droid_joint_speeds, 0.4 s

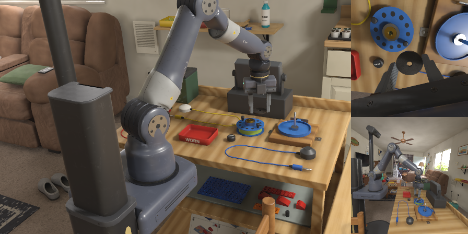R joints 18 43 79 0 58 -48, 532 -154 116, 0 0 -100, 50 -86 0, 49. Torso joints 552. Base. Camera -747 -672 751, 74 52 -43, 54 -84 -9

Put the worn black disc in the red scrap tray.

[-0.37, -0.22, 0.57, 0.00, -0.35, 0.37, 0.58, 0.000, 0.000, 0.000, 0.000]
